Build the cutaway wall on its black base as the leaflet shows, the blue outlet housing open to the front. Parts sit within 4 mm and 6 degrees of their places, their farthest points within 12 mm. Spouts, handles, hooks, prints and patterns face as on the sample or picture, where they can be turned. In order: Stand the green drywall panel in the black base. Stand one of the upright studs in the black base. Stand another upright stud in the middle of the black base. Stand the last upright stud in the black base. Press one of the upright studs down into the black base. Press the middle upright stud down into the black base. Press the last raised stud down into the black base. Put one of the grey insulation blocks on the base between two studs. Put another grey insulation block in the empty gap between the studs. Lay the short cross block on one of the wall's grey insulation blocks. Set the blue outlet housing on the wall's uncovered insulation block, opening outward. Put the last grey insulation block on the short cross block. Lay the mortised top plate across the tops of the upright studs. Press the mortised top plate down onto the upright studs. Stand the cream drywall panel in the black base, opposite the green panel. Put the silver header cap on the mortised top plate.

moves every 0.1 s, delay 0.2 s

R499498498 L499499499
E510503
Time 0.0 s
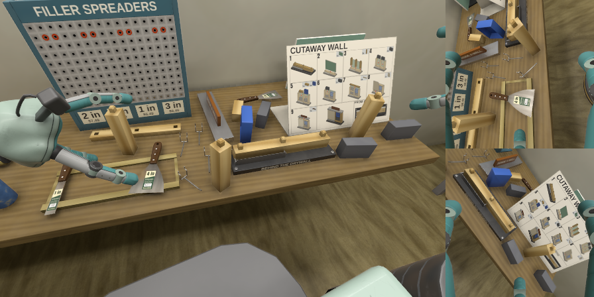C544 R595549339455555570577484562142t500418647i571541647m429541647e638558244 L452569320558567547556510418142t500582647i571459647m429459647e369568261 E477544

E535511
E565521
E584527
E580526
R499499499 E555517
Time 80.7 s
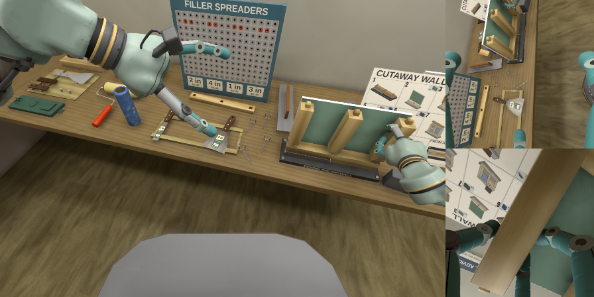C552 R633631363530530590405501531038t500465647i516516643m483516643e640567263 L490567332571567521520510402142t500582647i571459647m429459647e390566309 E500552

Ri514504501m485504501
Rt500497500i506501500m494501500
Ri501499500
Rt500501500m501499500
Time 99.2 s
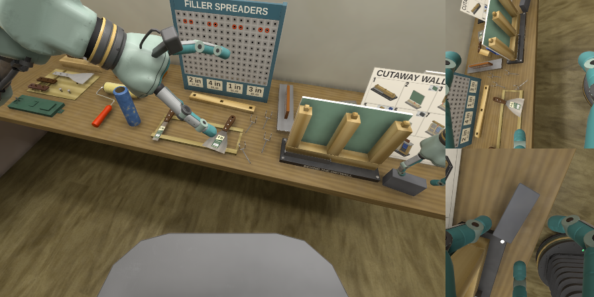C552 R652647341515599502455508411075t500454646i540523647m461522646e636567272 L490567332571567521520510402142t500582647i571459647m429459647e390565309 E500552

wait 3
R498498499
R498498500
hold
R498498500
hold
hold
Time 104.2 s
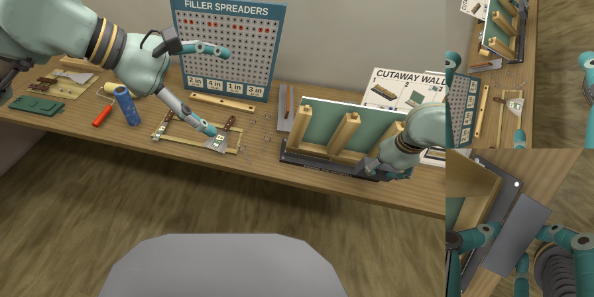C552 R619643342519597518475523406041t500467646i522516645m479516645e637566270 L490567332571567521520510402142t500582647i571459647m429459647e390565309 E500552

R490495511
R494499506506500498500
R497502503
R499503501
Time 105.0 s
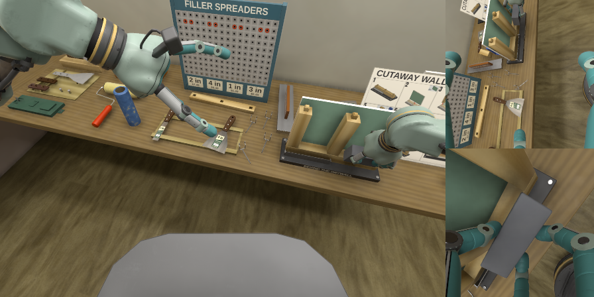C552 R613641350524590536477541412041t500467646i522516645m479516645e636568272 L490567332571567521520510402142t500582647i571459647m429459647e390565309 E500552

hold
R500498502495494501500
R501497504491489501500
R502497508491489501500
R502498509
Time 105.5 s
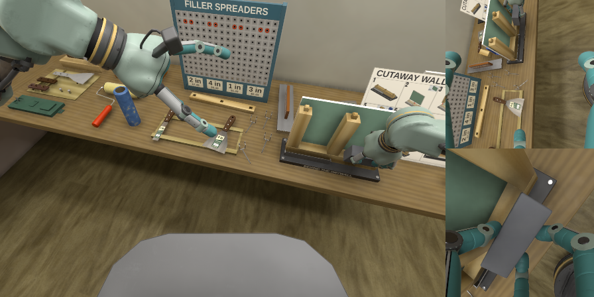C552 R613641350523591535478540411041t500467646i522516645m479516645e636568272 L490567332571567521520510402142t500582647i571459647m429459647e390565309 E500551

R503499506
R503499503
hold
R501499500
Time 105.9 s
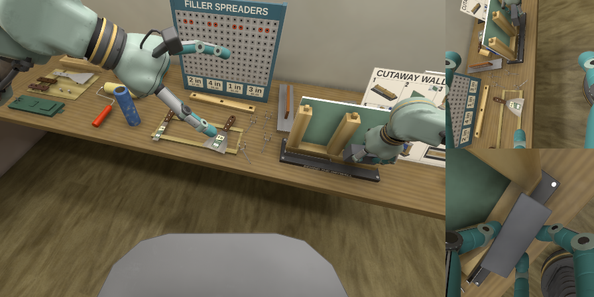C552 R614641353519594530486533407041t500467646i522516645m479516645e635568275 L490567332571567521520510402142t500582647i571459647m429459647e390565309 E500552

R500499501500502500500
R499500503500504500500
R499499505500506500500
R499499507500507500500
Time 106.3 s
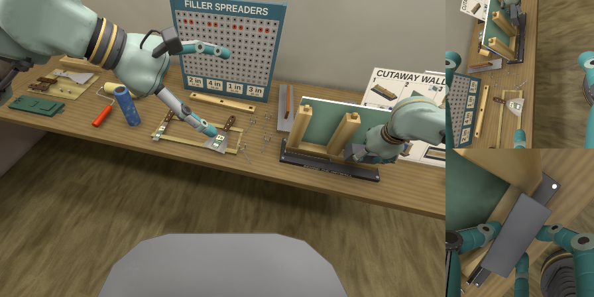C552 R615641354519594530486533407041t500467646i522516645m479516645e635568275 L490567332571567521520510402142t500582647i571459647m429459647e390565309 E500552

R500500508500507500500
R499501509500506500500
R499501506
hold
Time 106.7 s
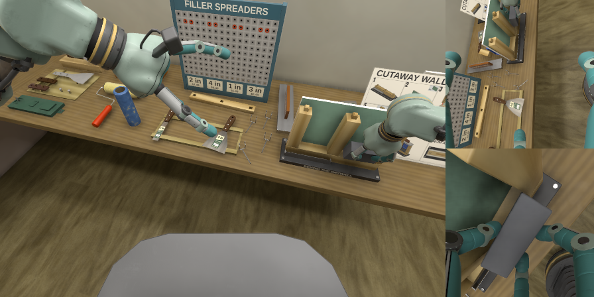C552 R615641356521594528479532408041t500467646i522516645m479516645e633568278 L490567332571567521520510402142t500582647i571459647m429459647e390565309 E500552

hold
hold
hold
R501501503
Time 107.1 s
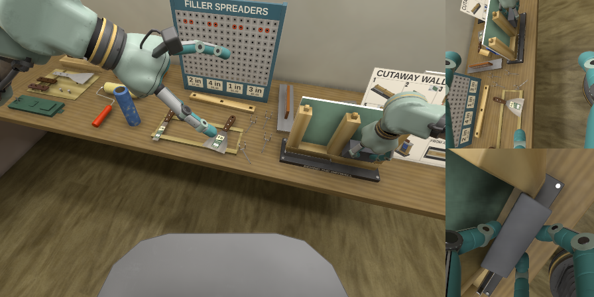C552 R615642357522594527476532408041t500467646i522516645m479516645e632569280 L490567332571567521520510402142t500582647i571459647m429459647e390565309 E500552

R502505508
R503507512
R503508513
R502509510501500499500
R501510507
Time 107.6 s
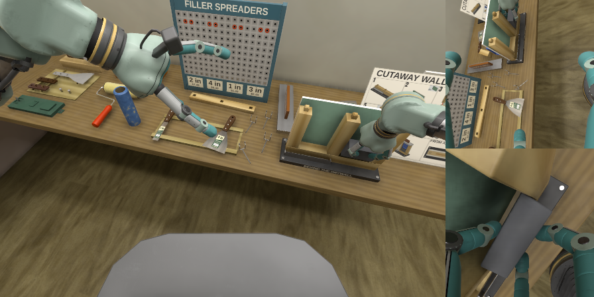C552 R616644360522594527476532408041t500467646i522516645m479516645e631570281 L490567332571567521520510402142t500582647i571459647m429459647e390565309 E500552

R501509503
R500506501
R499503499
R499501499m504494498
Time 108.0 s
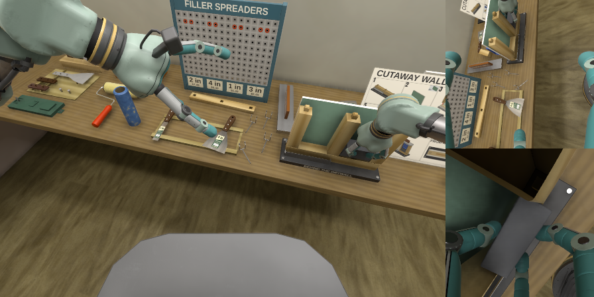C552 R616647362522593528477533409041t500467646i522516645m479516645e630572283 L490567332571567521520510402142t500582647i571459647m429459647e390565309 E500551

Rt500507498i499496499m500496499
Rt500500499i506500501m493500501
Rt500495500i511503502m489503502
Rt500495500i512503502m488503502
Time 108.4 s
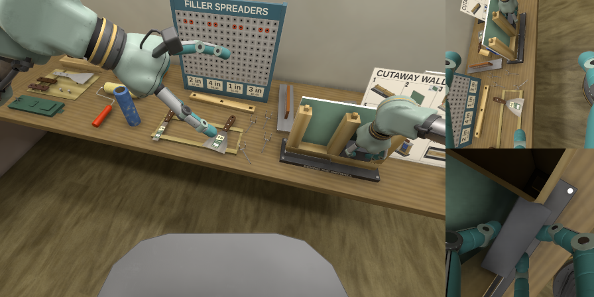C552 R616648363522593528477533409042t500467646i522516645m478516645e629572283 L490567332571567521520510402142t500582647i571459647m429459647e390565309 E500552

Rt500495500i510503501m490503501
Ri504501500m496501500
Rt500497501i501500500m499500500
Rt500497501
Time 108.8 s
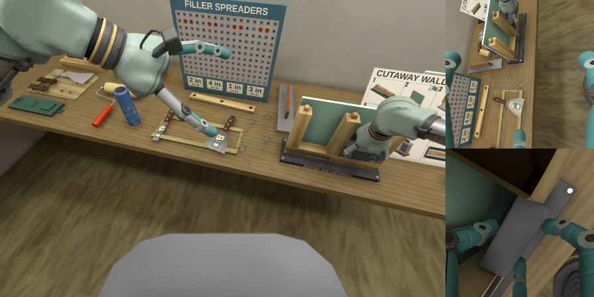C552 R616648363522593528477533409060t500463646i534519647m466519646e629573284 L490567332571567521520510402142t500582647i571459647m429459647e390565309 E500552

Ri499500500m501500500
R499497500
R499495500t500499500
R499493500
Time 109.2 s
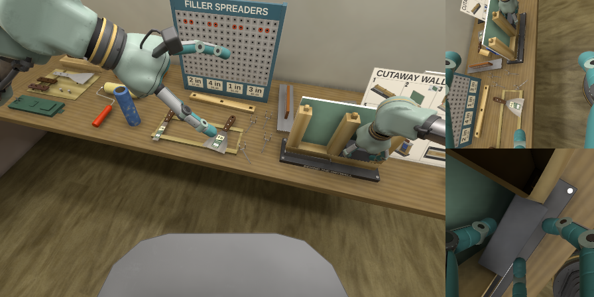C552 R616648363523593528477533409062t500460647i534519647m466519646e629573283 L490567332571567521520510402142t500582647i571459647m429459647e390565309 E500552

R499491500t500500499
R500491499
R500490499
R500489499t500496500i502501500m498501500e500493502
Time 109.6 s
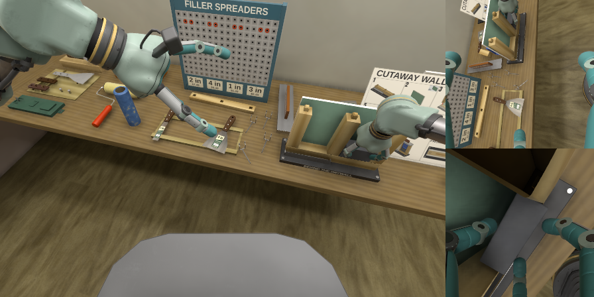C552 R616647363522593528477533409061t500461647i533519647m467519646e630572283 L490567332571567521520510402142t500582647i571459647m429459647e390565309 E500552

R499484498
R498481496t500496500
R498483496t500497500
Rt500499500
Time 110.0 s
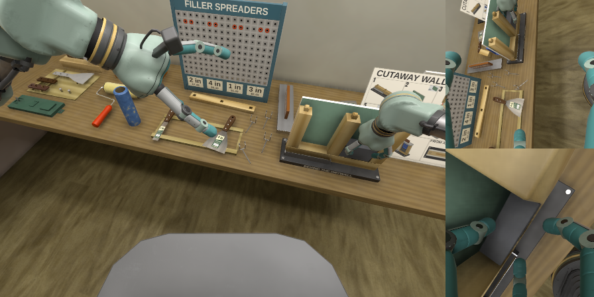C552 R616644362522593528477533409065t500458646i535520647m465520646e630570283 L490567332571567521520510402142t500582647i571459647m429459647e390565309 E500552

Rt500501500
R499497498t500502500
hold
hold
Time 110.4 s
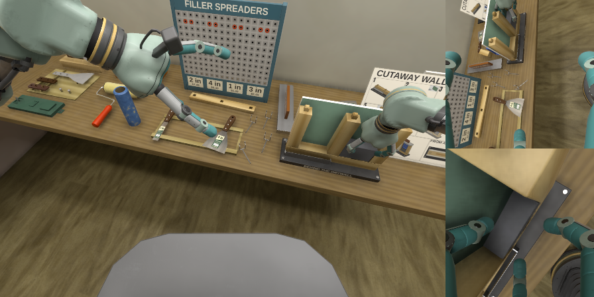C552 R616641362522593528477533409066t500458646i535520647m465520646e631568282 L490567332571567521520510402142t500582647i571459647m429459647e390565309 E500552

R497488490
R495480480t500496500i504502500m496502500
R495475473499497497500
R498478469498493494500
R503486467496489489500i502501500
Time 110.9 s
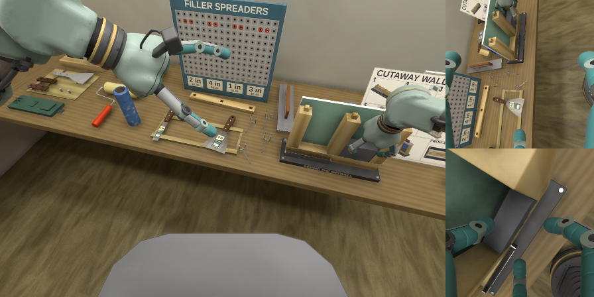C552 R615638358522593528477533409069t500457646i537521647m463521646e632567280 L490567332571567521520510402142t500582647i571459647m429459647e390565309 E500551

R509493465495487487500
R518499461492490486500
R528502457491496489500
R535503460490505494500
